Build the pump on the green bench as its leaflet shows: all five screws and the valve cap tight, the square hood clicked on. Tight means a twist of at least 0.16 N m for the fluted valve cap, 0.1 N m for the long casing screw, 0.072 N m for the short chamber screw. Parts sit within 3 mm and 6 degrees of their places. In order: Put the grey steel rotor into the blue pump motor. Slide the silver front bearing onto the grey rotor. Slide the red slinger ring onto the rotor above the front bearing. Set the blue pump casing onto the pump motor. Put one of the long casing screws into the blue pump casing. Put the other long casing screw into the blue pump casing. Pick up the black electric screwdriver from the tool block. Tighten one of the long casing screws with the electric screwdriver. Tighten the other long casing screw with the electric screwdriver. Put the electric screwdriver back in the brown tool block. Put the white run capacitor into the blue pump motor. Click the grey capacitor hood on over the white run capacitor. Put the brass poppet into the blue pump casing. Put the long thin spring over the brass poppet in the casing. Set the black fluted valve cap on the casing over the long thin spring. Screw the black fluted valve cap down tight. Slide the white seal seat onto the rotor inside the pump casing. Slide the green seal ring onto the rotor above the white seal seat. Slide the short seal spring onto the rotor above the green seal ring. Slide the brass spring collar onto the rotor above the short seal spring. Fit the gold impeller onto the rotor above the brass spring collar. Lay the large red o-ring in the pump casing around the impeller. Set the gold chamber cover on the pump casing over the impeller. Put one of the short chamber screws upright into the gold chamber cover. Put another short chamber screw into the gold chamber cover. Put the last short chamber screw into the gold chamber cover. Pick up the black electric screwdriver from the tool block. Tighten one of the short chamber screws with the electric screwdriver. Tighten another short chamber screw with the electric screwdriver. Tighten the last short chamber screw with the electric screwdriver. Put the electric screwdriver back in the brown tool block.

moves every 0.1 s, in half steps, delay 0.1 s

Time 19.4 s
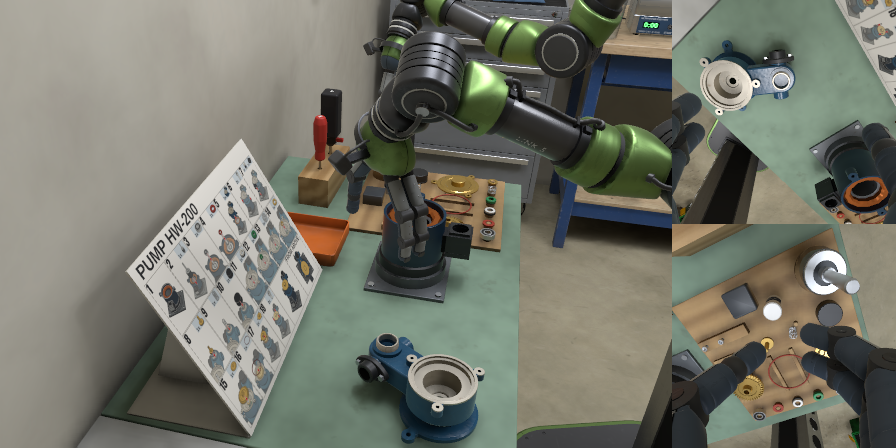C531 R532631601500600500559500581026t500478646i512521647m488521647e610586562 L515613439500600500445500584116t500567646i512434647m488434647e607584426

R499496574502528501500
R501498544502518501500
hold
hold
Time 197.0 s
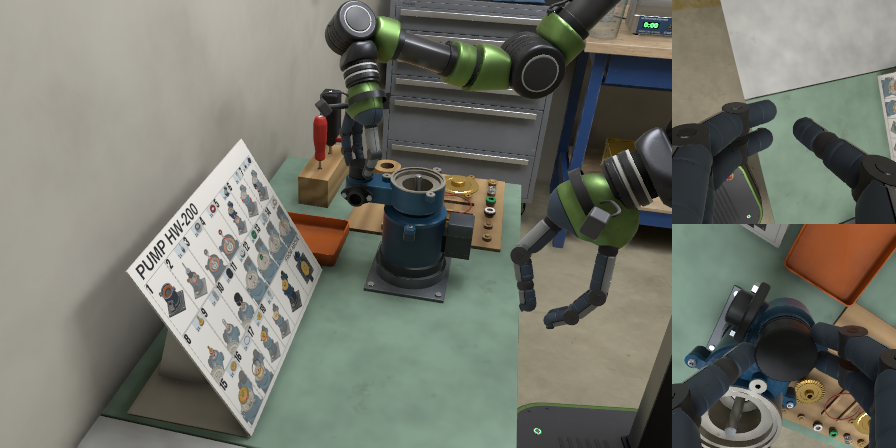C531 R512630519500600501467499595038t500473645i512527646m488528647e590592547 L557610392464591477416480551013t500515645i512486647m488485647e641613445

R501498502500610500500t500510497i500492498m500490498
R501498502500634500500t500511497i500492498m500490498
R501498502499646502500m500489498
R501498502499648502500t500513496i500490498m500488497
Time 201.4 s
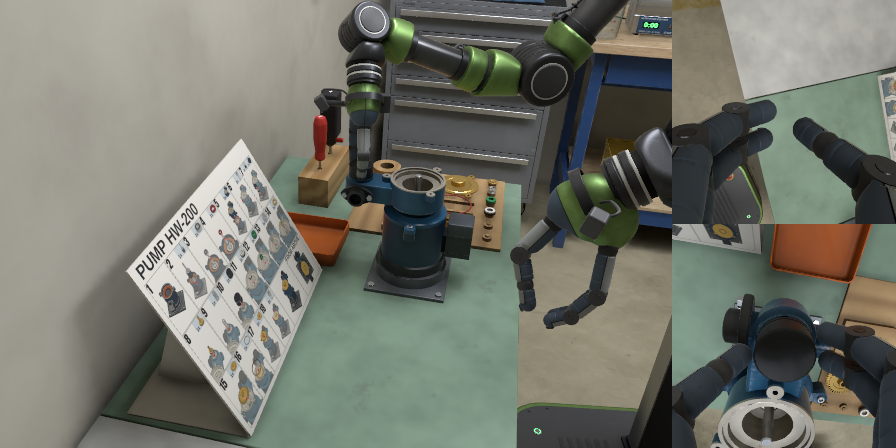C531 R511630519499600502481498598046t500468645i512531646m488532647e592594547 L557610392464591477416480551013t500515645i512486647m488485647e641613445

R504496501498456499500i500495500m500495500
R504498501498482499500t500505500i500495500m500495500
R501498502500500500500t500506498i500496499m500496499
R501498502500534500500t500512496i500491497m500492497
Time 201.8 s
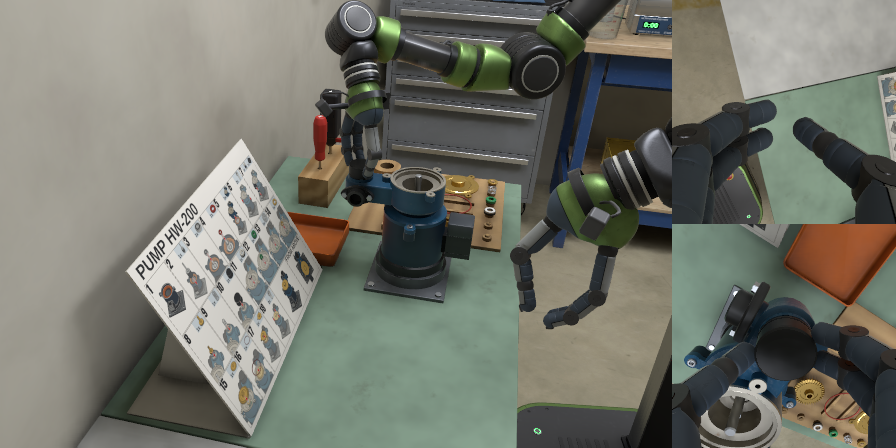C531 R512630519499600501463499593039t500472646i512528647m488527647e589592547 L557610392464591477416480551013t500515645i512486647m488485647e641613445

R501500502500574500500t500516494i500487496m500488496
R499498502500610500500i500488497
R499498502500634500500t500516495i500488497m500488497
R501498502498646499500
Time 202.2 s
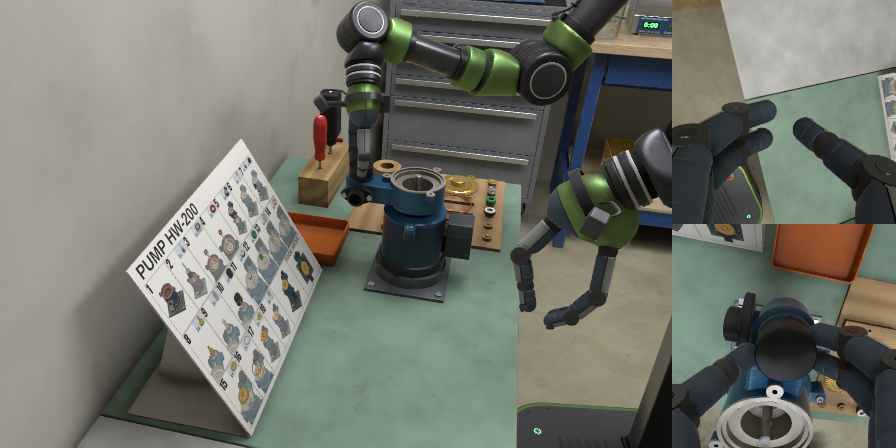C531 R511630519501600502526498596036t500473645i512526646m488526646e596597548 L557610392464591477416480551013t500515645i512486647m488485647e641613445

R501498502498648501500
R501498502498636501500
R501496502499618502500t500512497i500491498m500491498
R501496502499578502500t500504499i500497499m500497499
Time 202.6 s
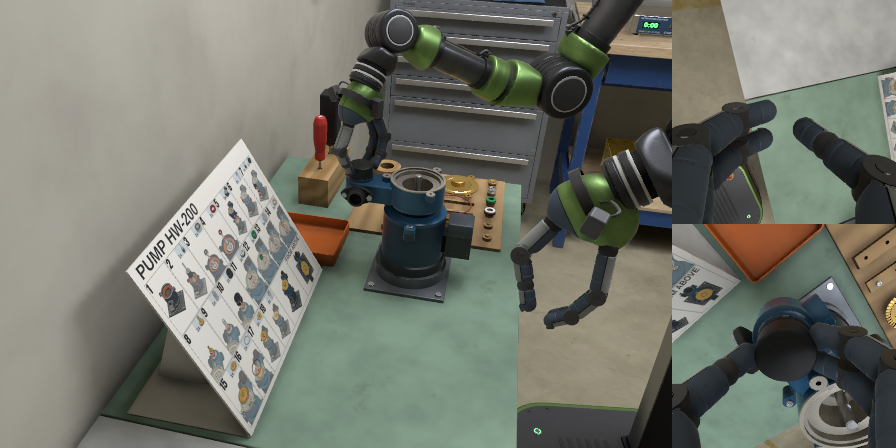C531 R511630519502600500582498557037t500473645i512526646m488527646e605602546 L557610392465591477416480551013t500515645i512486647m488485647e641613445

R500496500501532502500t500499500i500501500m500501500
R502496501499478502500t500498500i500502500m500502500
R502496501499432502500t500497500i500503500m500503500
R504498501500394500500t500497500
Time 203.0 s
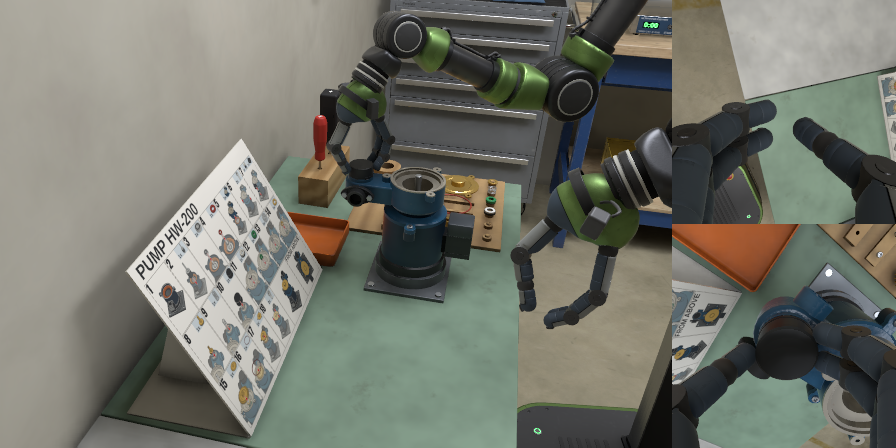C531 R511630519501600500583499556042t500471645i512529646m488529646e605602546 L557610392464591477416480551013t500515645i512486647m488485647e641613445

R502500501500368500500
R502498499500356500500t500498500i500502500m500502500
R502498499498354501500
R504496499498364499500t500498500
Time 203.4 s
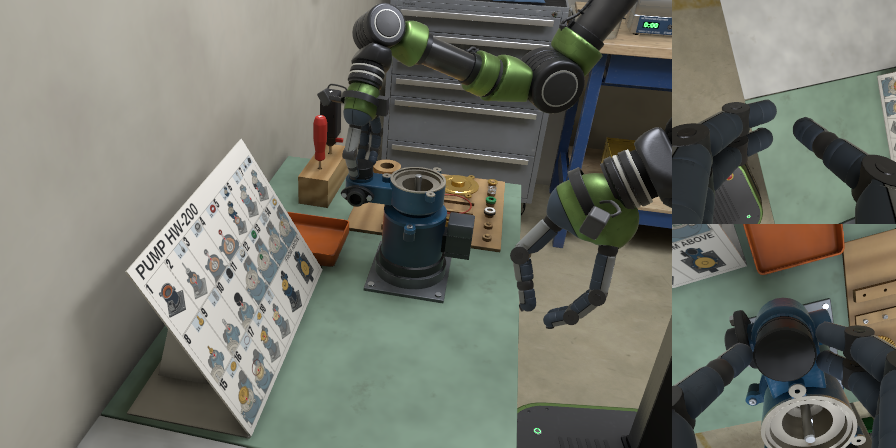C531 R511630519500600502518498598046t500468645i512531646m488531646e597597547 L557610392464591477416480551013t500515645i512486647m488485647e641613445

R504498499496384499500t500503500i500496500m500496500
R504496499498420499500
R504498501498456499500t500504500i500496500m500495500
Rt500504500i500496500m500495500
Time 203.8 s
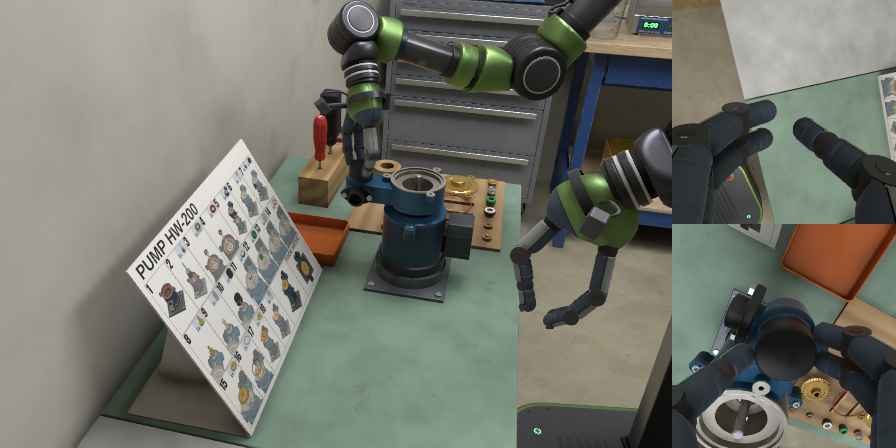C531 R512630519499600501463499593040t500471645i512528646m488528646e590592547 L557610392464591477416480551013t500515645i512486647m488485647e641613445

R501498502501500498500t500499500i500500501m500500501
R501498502501536498500t500505499i500496499m500496499
R499500502500574500500t500511497i500491498m500491498
R499500502500610500500t500516496i500488497m500488497
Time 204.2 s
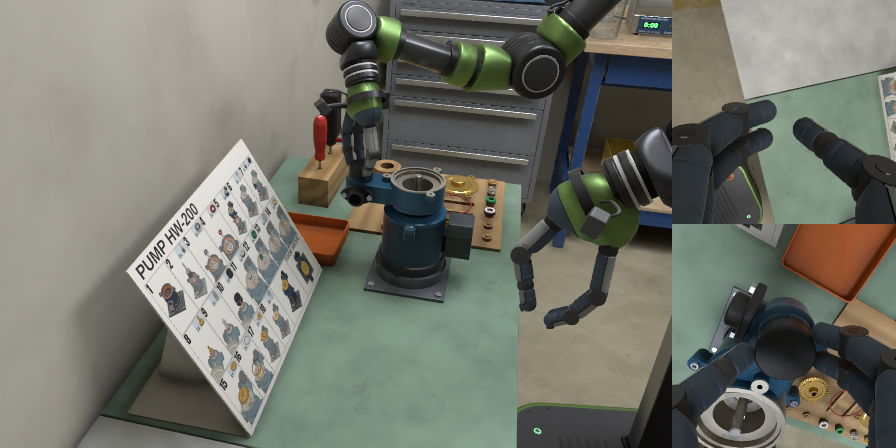C531 R511630519500600502487498599037t500472645i512526646m488527647e591593547 L557610392465591477416480551013t500515645i512486647m488485647e641613445

R501498502500632500500m500488497
R501498502499644502500t500516495i500489497m500487496
R501498502499648502500
R501498502499638504500
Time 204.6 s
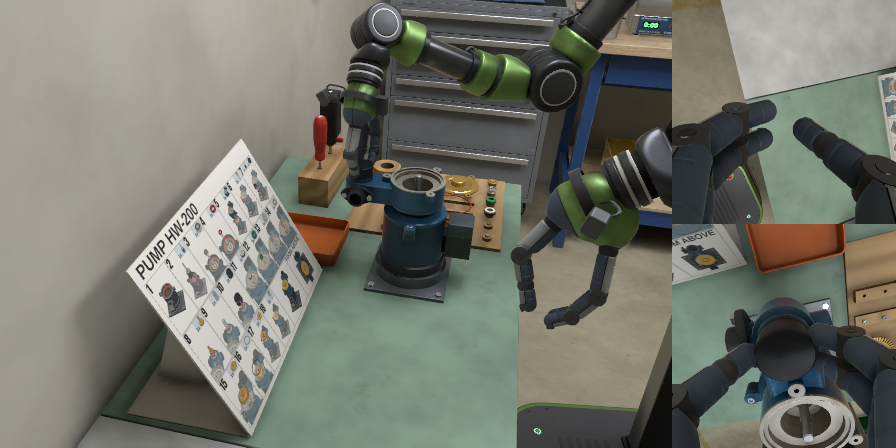C531 R511630519502600501556498583036t500473644i512526646m488527646e601600547 L557610392465591477416480551013t500515645i512486647m488485647e641613445

R502498501499620504500t500515496
R500498500499580504500
hold
hold
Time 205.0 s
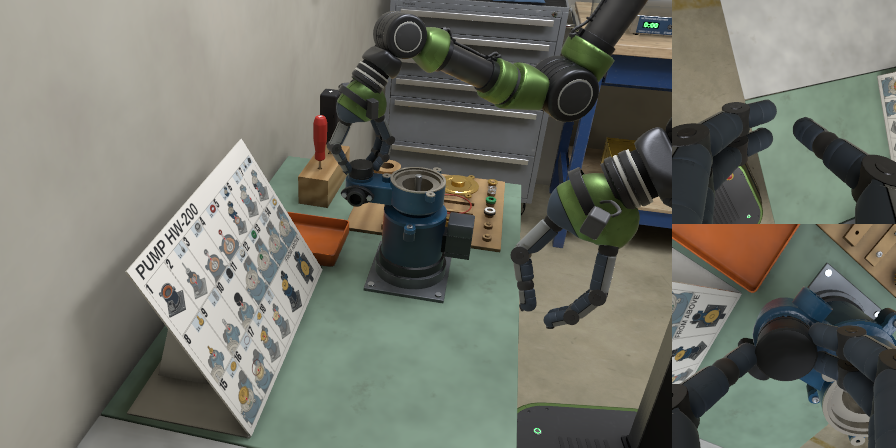C531 R511630520501600500591499541036t500474644i512526646m488528646e606602545 L557610392464591477416480551013t500515645i512486647m488485647e641613445

hold
Ri500488497m500485496
hold
Rt500507499i500494499m500492499
R502496501500498500500t500499500i500499500m500499500
R502496501500482500500t500499500i500501500m500501500
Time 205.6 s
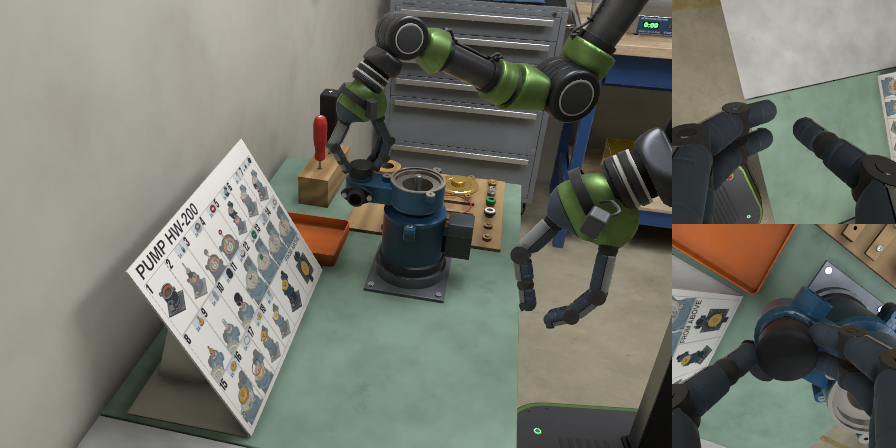C531 R511630520501600500591499542039t500472645i512527647m488529647e606602545 L557610392464591477416480551013t500515645i512486647m488485647e641613445

R502498501500454500500t500498500i500502500m500502500
R504498499500430500500t500497500i500503500m500503500
R504498501500418500500
R504498501500426500500t500499501i500499500m500495500
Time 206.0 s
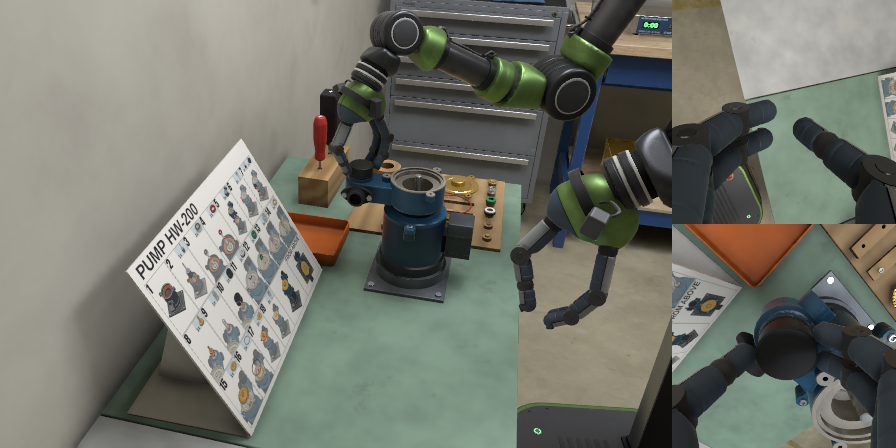C531 R511630519501600501573499569044t500470645i512530647m488531647e604601547 L557610392464591477416480551013t500515645i512486647m488485647e641613445

R501498502500450500500t500499501i500499500m500495500
Ri500499500m500495500
R502498501t500504499i500497499m500497499
R502498501498498499500t500514496i500490498m500490497
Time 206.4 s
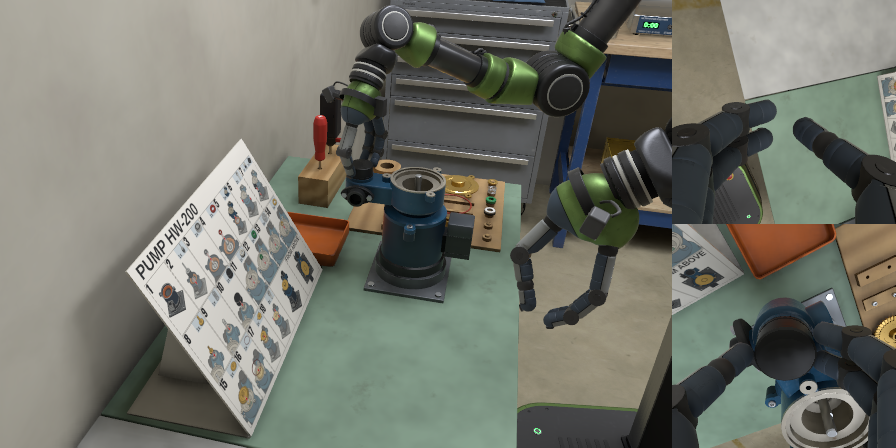C531 R511630519501600501556499583042t500470645i512529646m488528647e602600547 L557610392464591477416480551013t500515645i512486647m488485647e641613445

Rt500522493i500484496m500484495
R502498501500508500500t500522492i500484495m500482494
R502498501499524502500t500520494i500485496m500482495
R501498502499546502500t500520493i500484495m500481494
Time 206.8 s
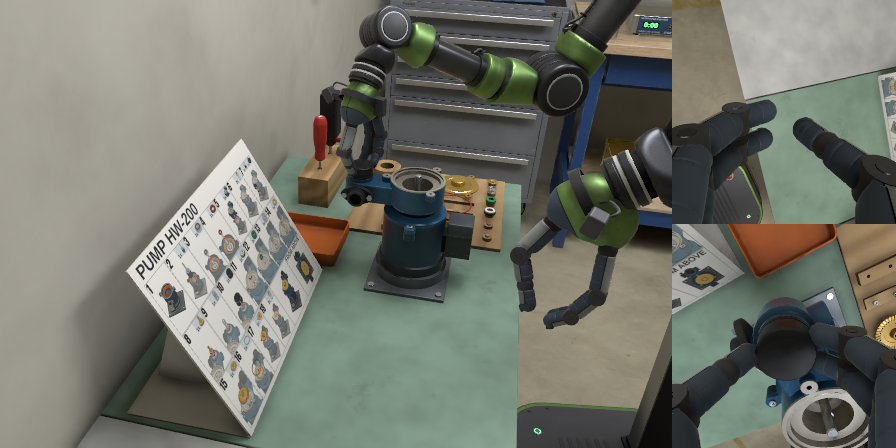C531 R511630519501600501562499578036t500474644i512526646m488527646e602600547 L557610392465591477416480551013t500515645i512486647m488485647e641613445

R501498502500566500500t500518494i500486496m500482495
R501498502500574500500t500520493i500484496m500481494
R502498501500568500500t500521493m500480494
R502498501499550502500
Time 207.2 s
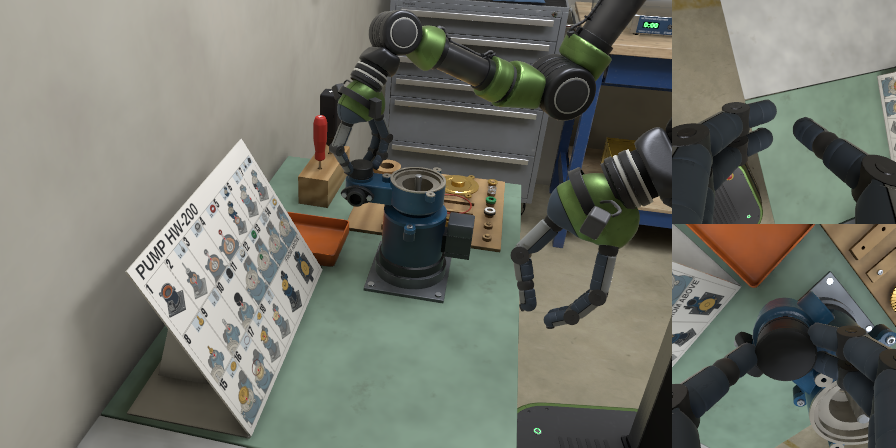C531 R511630520502600500587499549035t500474644i512524646m488527646e605602546 L557610392464591477416480551013t500515645i512486647m488485647e641613445

R502498499499530502500m500479494
hold
hold
hold
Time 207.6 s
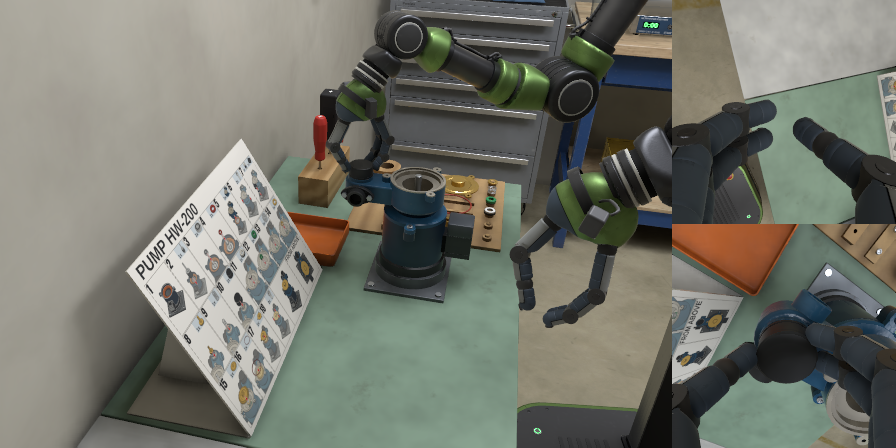C531 R511630520501600500591499542035t500474644i512523646m488528647e606602545 L557610392464591477416480551013t500515645i512486647m488485647e641613445

hold
R502498499500500500500
hold
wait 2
R503498497500498500500t500513497i500492498m500486497
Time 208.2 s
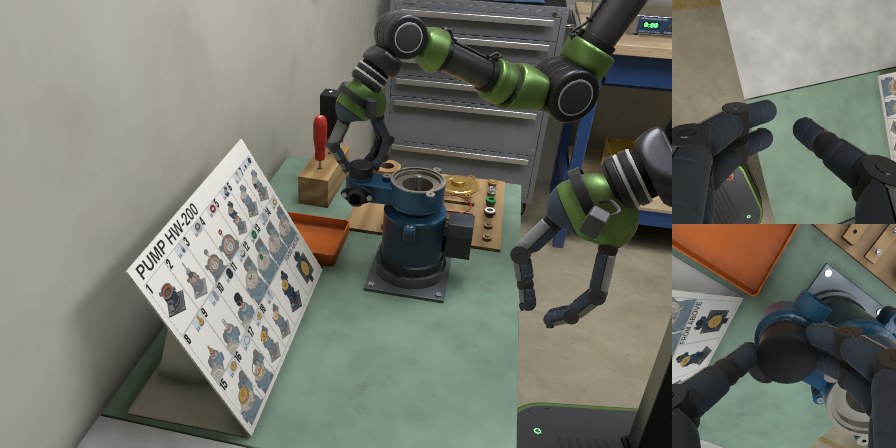C531 R511630520501600500591499542035t500474644i512523646m488528647e606602545 L557610392464591477416480551013t500515645i512486647m488485647e641613445

R503498495500496500500t500502500i500499500m500497500
R503498495500496500500t500499500i500501500m500501500
Rt500498500i500502500m500502500
Rt500497500i500503500m500503500
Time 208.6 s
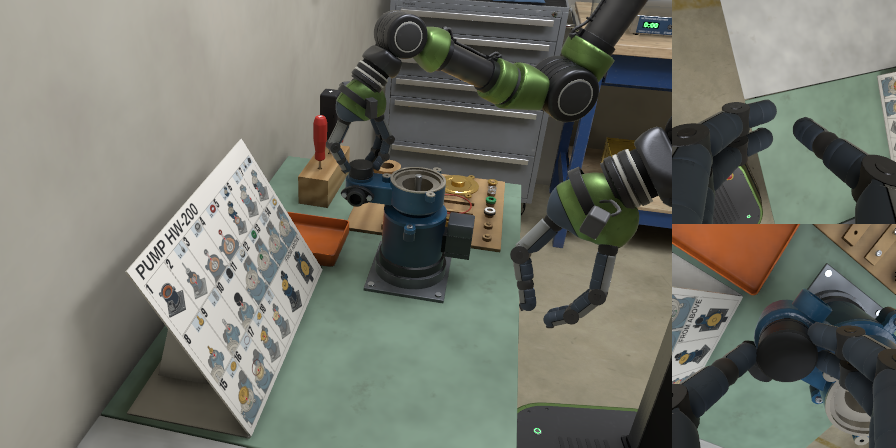C531 R511629520501600500590499544040t500471645i512527646m488531647e606602545 L557610392464591477416480551013t500515645i512486647m488485647e641613445

R504498499t500494500i500507500m500505500
R504490499i500507500m500503500
R504480501500498500500i500507500
R501468502500490500500t500498501i500503500
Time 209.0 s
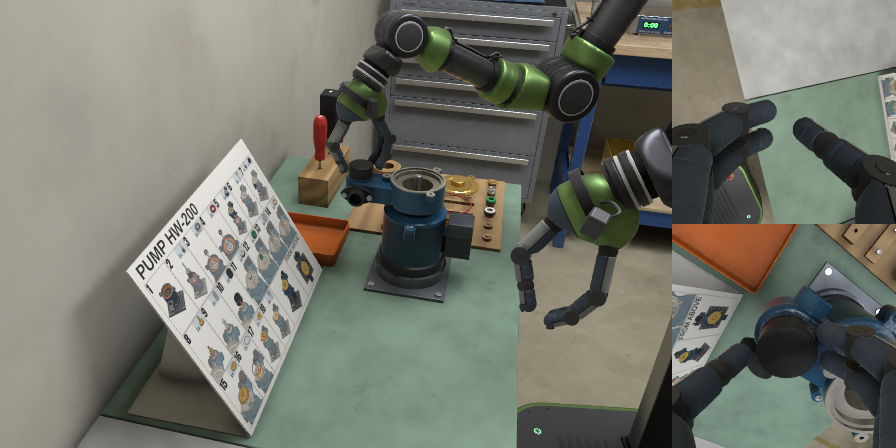C531 R511628519501600500590499544051t500466645i512534646m488534647e606602545 L557610392464591477416480551013t500515645i512486647m488485647e641613445

R501464502500482500500m500500499
R501472502500482500500i500499500
hold
hold
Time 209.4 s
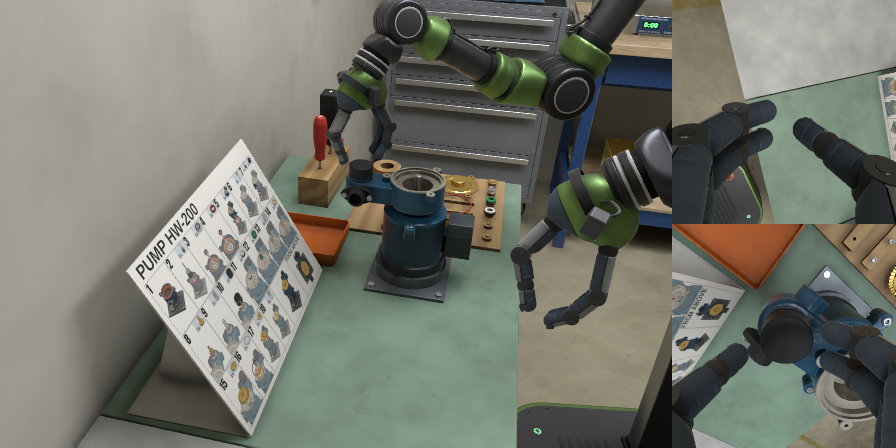C531 R511624519501600501586499552052t500465646i512534646m488533646e604601545 L557610392464591477416480551013t500515645i512486647m488485647e641613445

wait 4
R503498503
hold
hold
hold
R516496508498496499500t500504500i500496500m500496500
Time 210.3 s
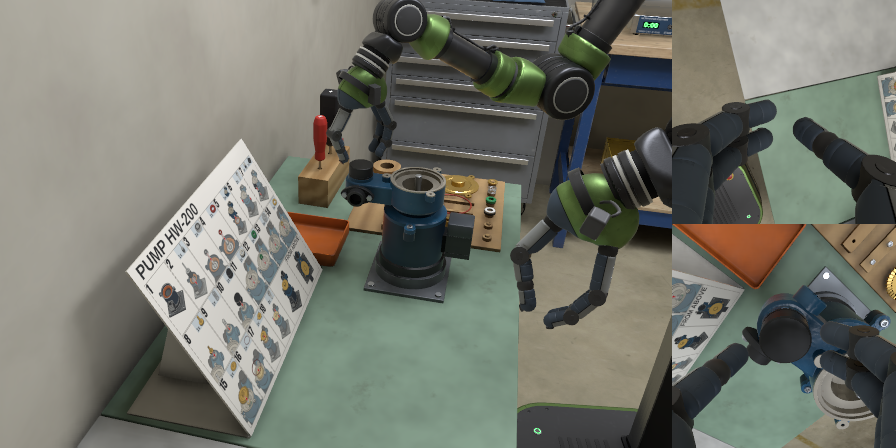C531 R511624520501600500585499552052t500465646i512534646m488534646e604601545 L557610392464591477416480551013t500515645i512486647m488485647e641613445

R532494519498492499500t500507500i500493500m500494500
R563492537500482500500t500507499i500495500m500495500
R586492551499474502500t500503500m500498500
R607500565500468500500t500505500i500495500m500496500
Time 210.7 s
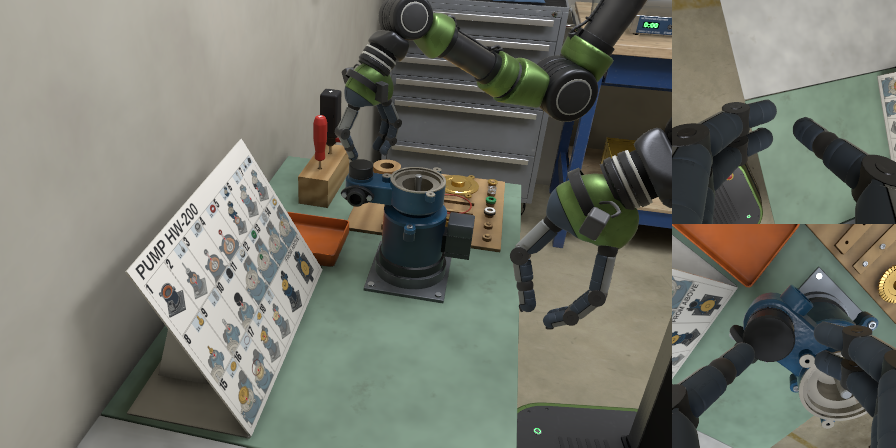C531 R519623525501600500581499559040t500472645i512529647m488529646e610605548 L557610392465591477416480551013t500515645i512486647m488485647e641613445

R618508570500466500500m500496500
R622518573500464500500t500503500i500496500m500496500
R620528571500464500500t500508498i500494499m500494499
R615542567500466500500t500501500i500499500m500498500
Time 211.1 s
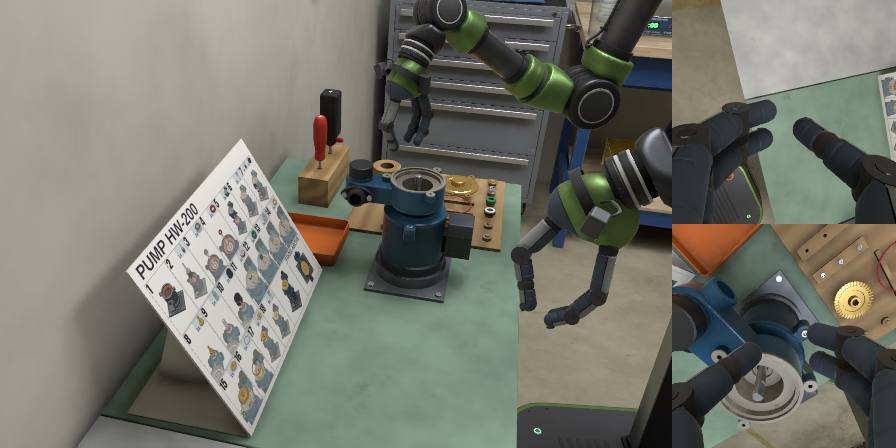C531 R539625536500600500567500574030t500477645i512523646m488524646e627611554 L557610392464591477416480551013t500515645i512486647m488485647e641613445

R609556564501468498500t500499500
R604572560501470498500
R598582559501470498500
R595590556500472500500
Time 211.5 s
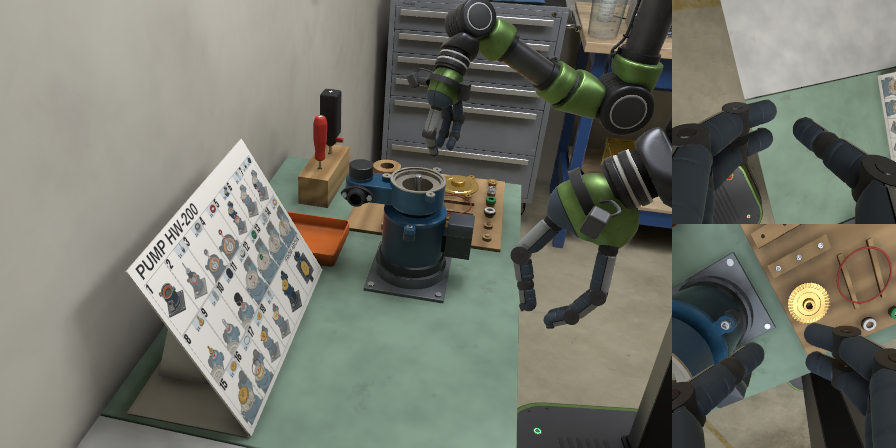C531 R555634546500600500554500584030t500476645i512523646m488523646e646613555 L557610392464591477416480551013t500515645i512486647m488485647e641613445

R594592553500472500500
R592594553500472500500
R592594553500472500500
R588592550500474500500
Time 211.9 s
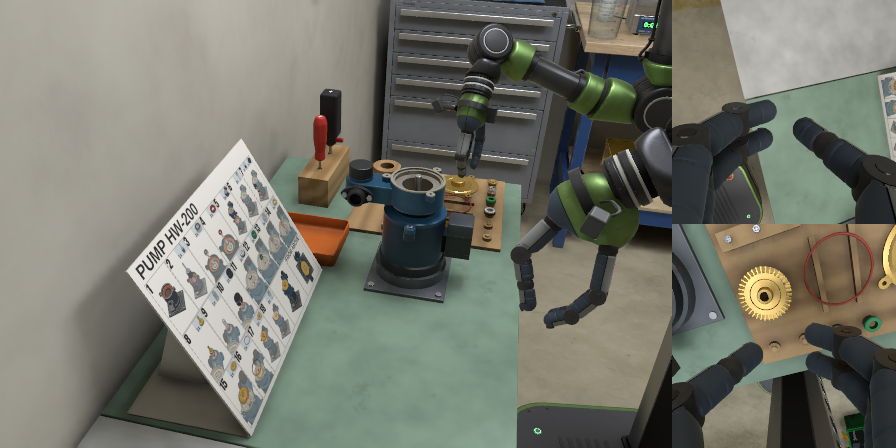C531 R570650555500600500539500592030t500476645i512523646m488523646e661612552 L557610392464591477416480551013t500515645i512486647m488485647e641613445

R583584546500476500500
R568568539501480498500
R549548527501486498500
R529526516
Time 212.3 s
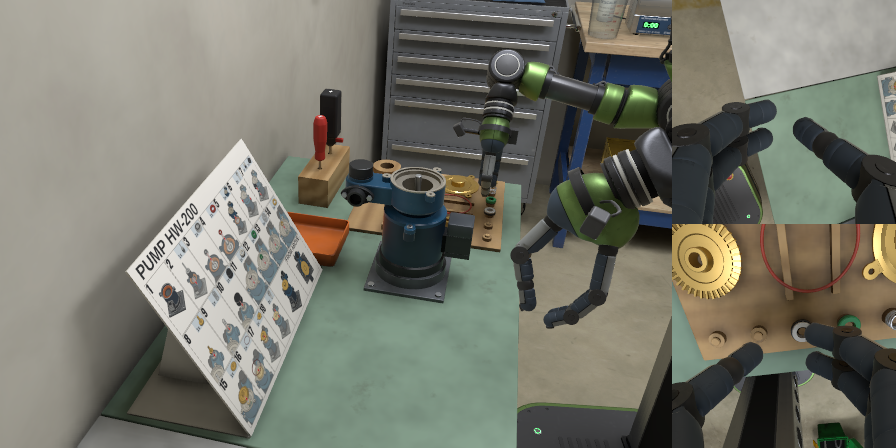C531 R583664562500600499526501596030t500476645i512523646m488523646e668611547 L557610392464591477416480551013t500515645i512486647m488485647e641613445

R513512507502496501500
hold
R502500501
hold
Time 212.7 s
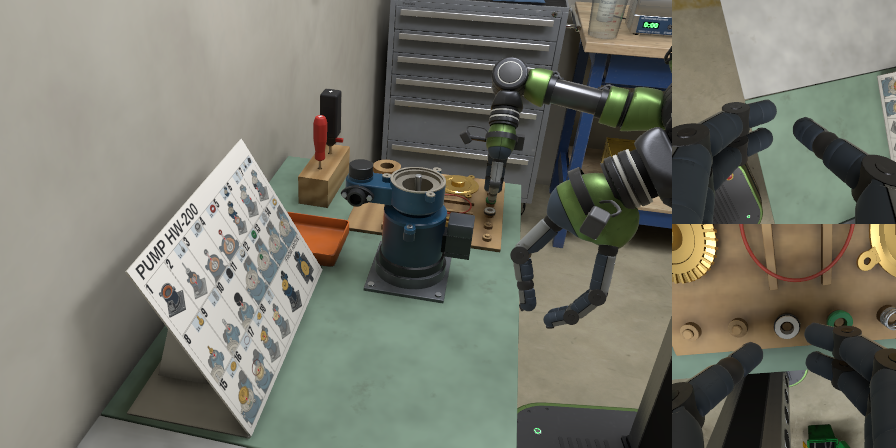C531 R586666564500600500524500597030t500476645i512523646m488523646e669610546 L557610392464591477416480551013t500515645i512486647m488485647e641613445

R502498501
R502506501
R502522501
R502542501
R502560501
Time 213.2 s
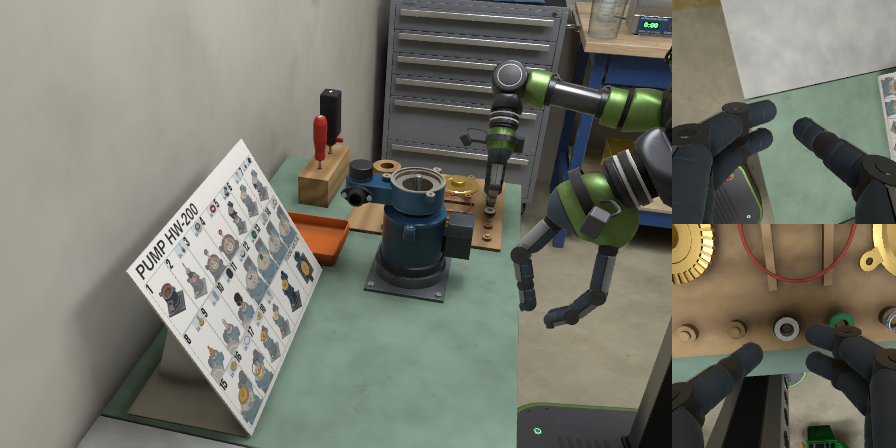C531 R586671564500600500524500597030t500476645i512523646m488523646e669610546 L557610392464591477416480551013t500515645i512486647m488485647e641613445

R502560501t500504500i500495500m500496500
R502546501
R502526501500500500500t500504500m500496500
Rt500504500i500495500m500496500
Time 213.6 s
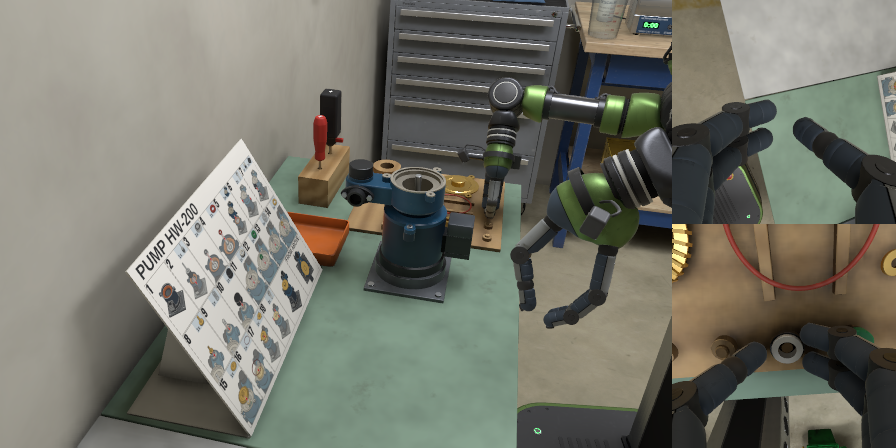C531 R586678564500600500524500597022t500480645i512519646m488519646e668611546 L557610392464591477416480551013t500515645i512486647m488485647e641613445

Rt500504500i500495500m500496500
Rt500499500i500500501m500496500
Rt500502499i500499499m500499499
Rt500503498i500498498m500499499
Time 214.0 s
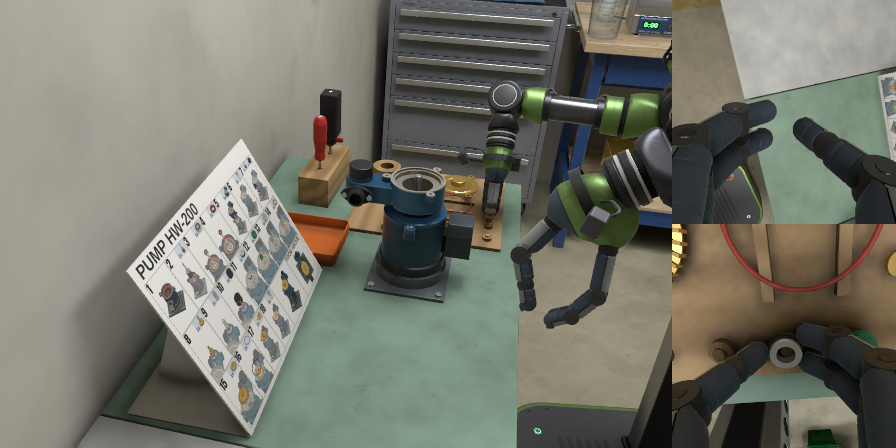C531 R586678564500600500524500597020t500480645i512518647m488517647e668611546 L557610392464591477416480551013t500515645i512486647m488485647e641613445

Rt500504499i500497499
R500500500m500498500
hold
R502492501
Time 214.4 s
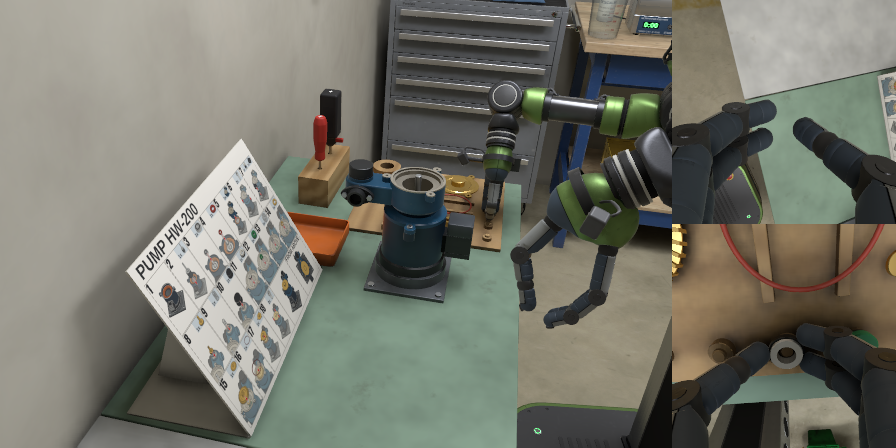C531 R586678564500600500524500597019t500481645i512517647m488518646e668611546 L557610392464591477416480551013t500515645i512486647m488485647e641613445

R502482501
R501462498
R495442495
R482424481
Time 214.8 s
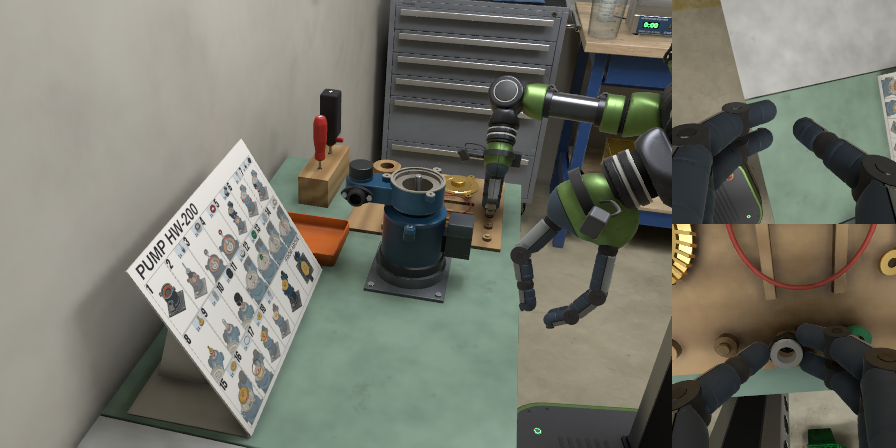C531 R585672563500600500524500597019t500481645i512517647m488518647e669610546 L557610392464591477416480551013t500515645i512486647m488485647e641613445

R469414467
R453408451
R441406439
R435406431i500497499m500497499
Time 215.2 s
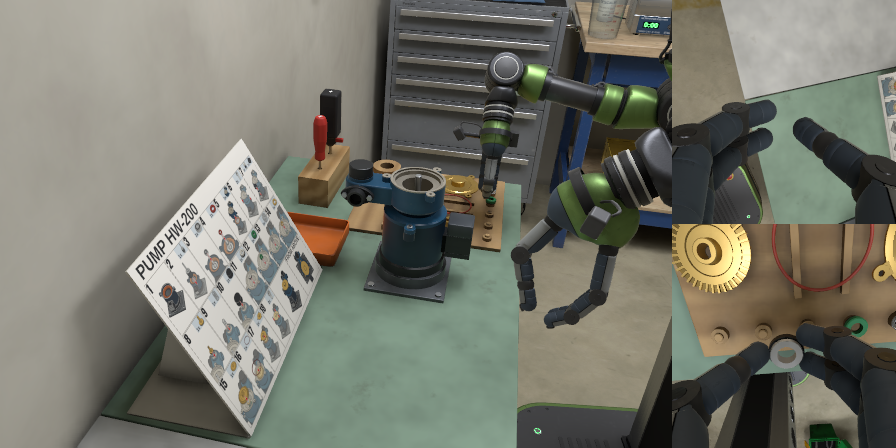C531 R577656555500600500524500597019t500481645i512517647m488518647e665611551 L557610392464591477416480551013t500515645i512486647m488485647e641613445

R434404427
R432404427
R432404427
R432406427
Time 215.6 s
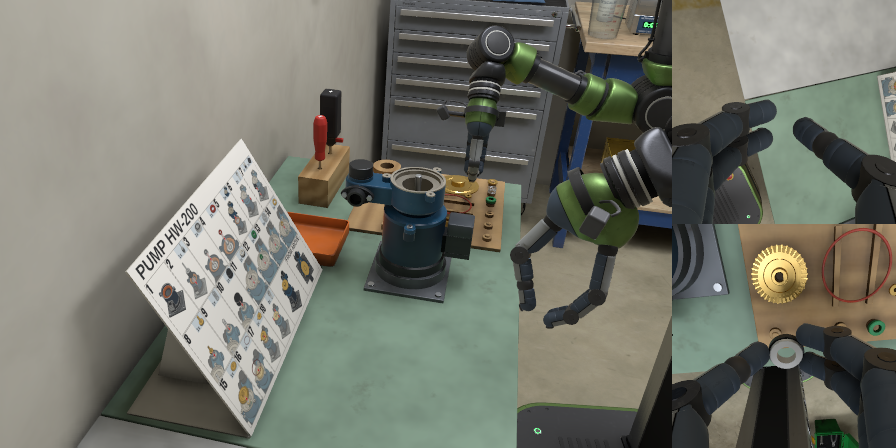C531 R567642544500600501524499597019t500481645i512517647m488518647e652613555 L557610392464591477416480551013t500515645i512486647m488485647e641613445

R432410427
R429420422
R424434418
R418452410
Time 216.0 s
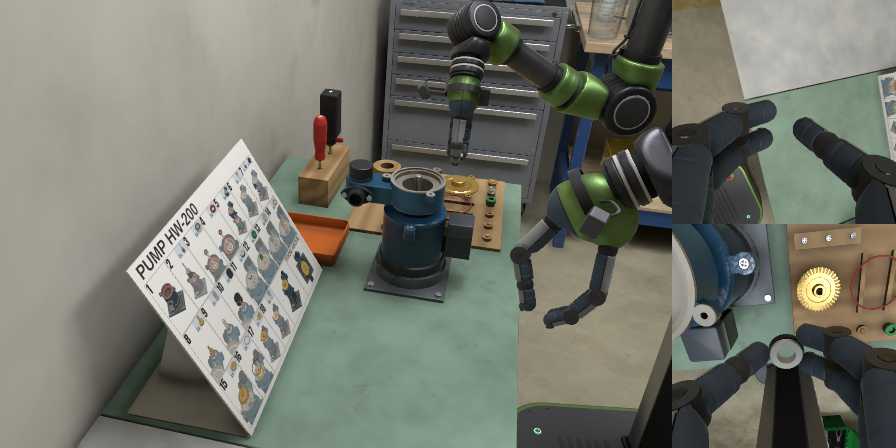C531 R554628531500600500524500597019t500481645i512517647m488518647e635612554 L557610392464591477416480551013t500515645i512486647m488485647e641613445

R414470409
R423492416
R436508430
R456518453
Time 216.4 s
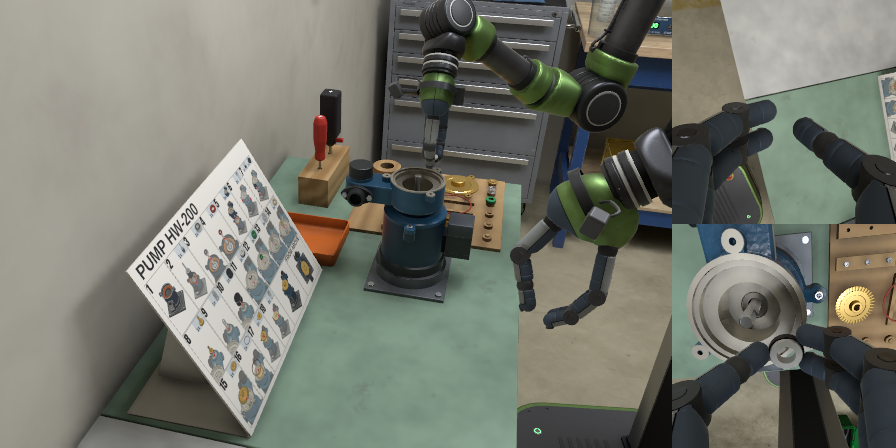C531 R540626516501600500524499597019t500481645i512517647m488518647e620608549 L557610392465591477416480551013t500515645i512486647m488485647e641613445

R476518475
R492512492
hold
R502502501
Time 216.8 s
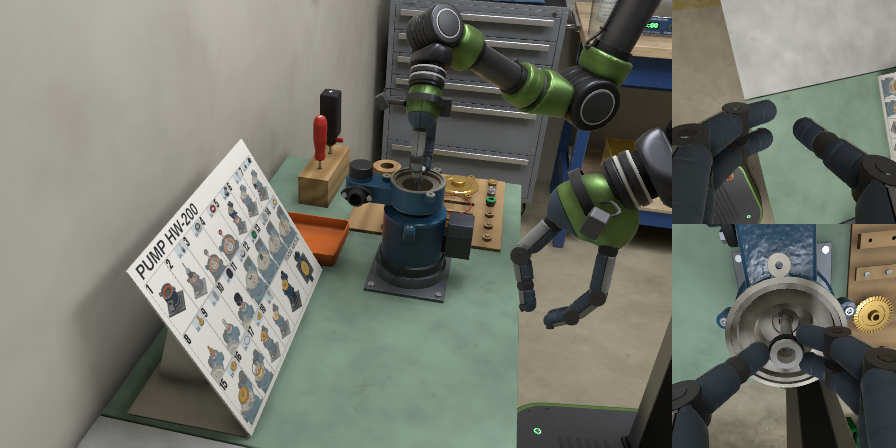C531 R537628513500600500524500597019t500481645i512517647m488518647e618608548 L557610392464591477416480551013t500515645i512486647m488485647e641613445

hold
hold
hold
R503500503501500498500
R501500502500500494500
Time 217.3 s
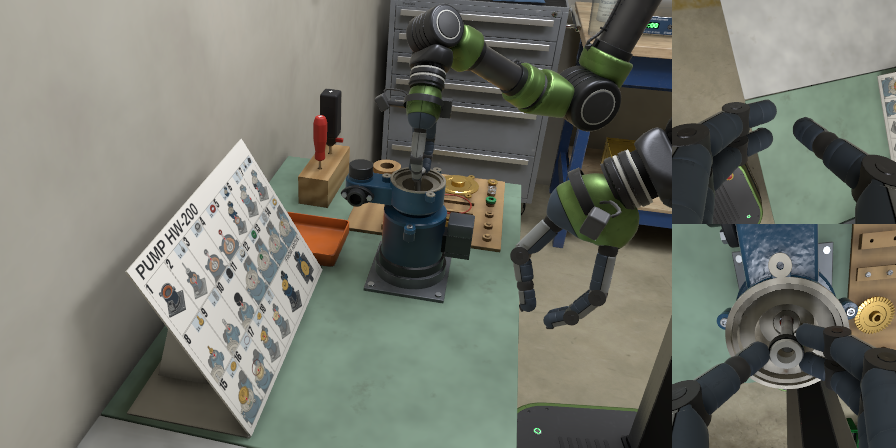C531 R537628513500600500524500597019t500481645i512517647m488518647e618608548 L557610392464591477416480551013t500515645i512486647m488485647e641613445

R501504504500500492500
R501508502
R501512502
R502512501
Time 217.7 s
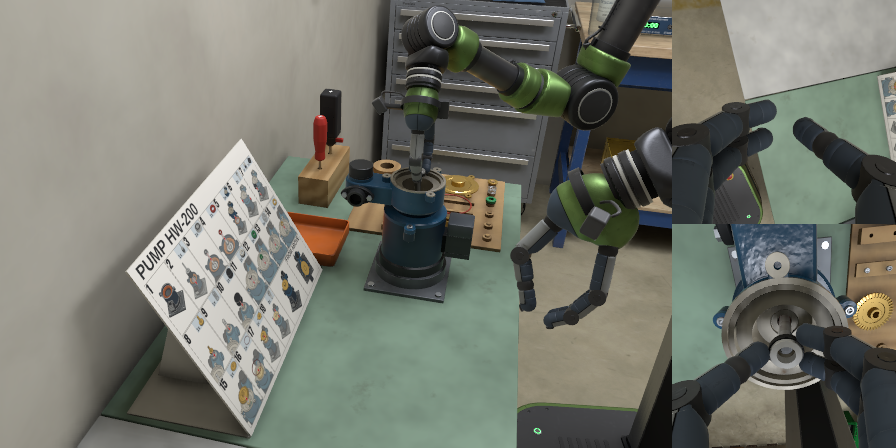C531 R537630513504600500524499597019t500481645i512517647m488518647e617607548 L557610392464591477416480551013t500515645i512486647m488485647e641613445

R502512501
R504514501
R504514501
R501514502
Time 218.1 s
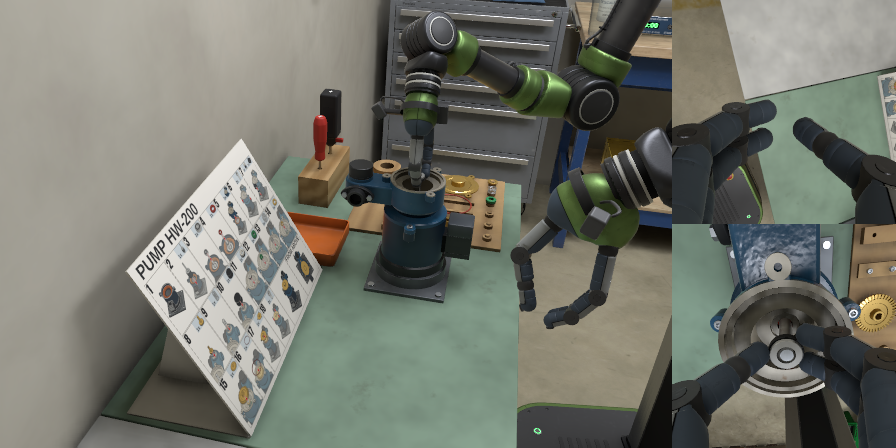C531 R537632513504600500524499597019t500481645i512517647m488518647e617607548 L557610392464591477416480551013t500515645i512486647m488485647e641613445

R501512502t500502499i500498499m500498499
R501508502t500501500i500499500m500499500
Rt500499500i500501500m500501500
Rt500498500i500503500m500503500
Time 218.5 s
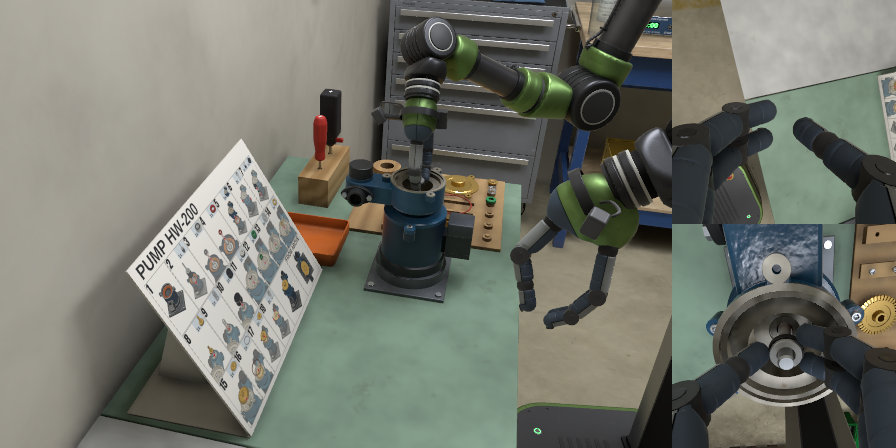C531 R537634513504600500524499597021t500480645i512518647m488519647e618608548 L557610392464591477416480551013t500515645i512486647m488485647e641613445

Rt500497500i500503500m500503500
Ri500503500m500503500
Rt500497500i500503500
Ri500504500
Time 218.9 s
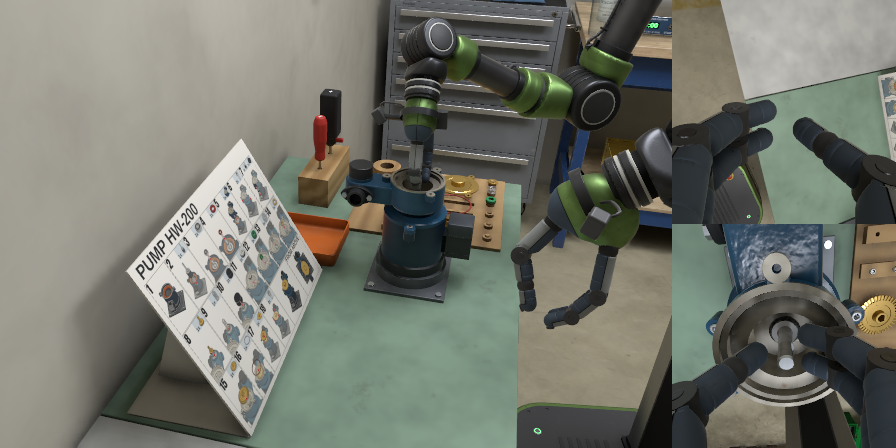C531 R537634513504600500524499597024t500479645i512519646m488521646e618608548 L557610392464591477416480551013t500515645i512486647m488485647e641613445

Rt500497501i500504501
Rt500497501i500505501m500503501
Rt500496501
hold
Ri500505501m500502500
Ri500505502
Rt500495501m500503500
R502496501t500491501i500510502m500506501
R502486501t500490501i500512501m500506500
R502464501t500490501i500512501m500506500
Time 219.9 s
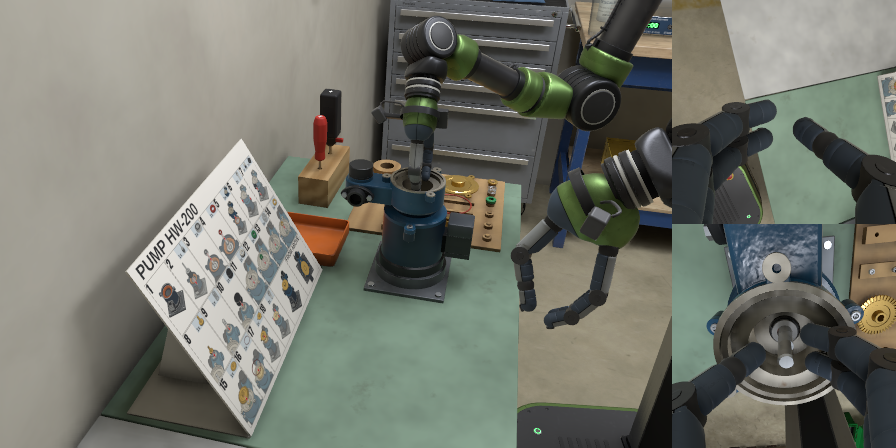C531 R537633513504600500524499597030t500476645i512522647m488524647e618608548 L557610392464591477416480551013t500515645i512486647m488485647e641613445

R502440501t500491501m500503500
R510430511t500501500i500499500m500499500
R523436524t500502500i500498499m500499500
R541464548t500506500i500493499m500495500
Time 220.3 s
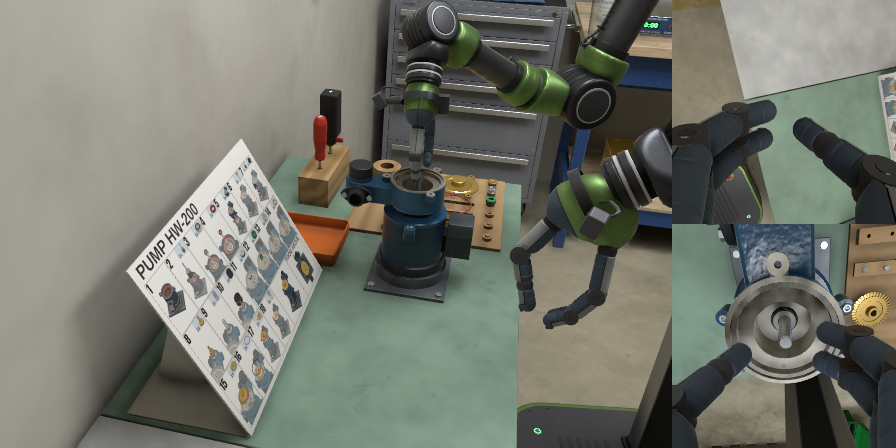C531 R538623514504600500524499597042t500469646i512530647m488527647e615607548 L557610392465591477416480551013t500515645i512486647m488485647e641613445

R561496574499500502500t500506499i500494499
R577524592t500506500i500495500
R585540601t500503500i500498500
R585552601t500504499i500497499m500497499
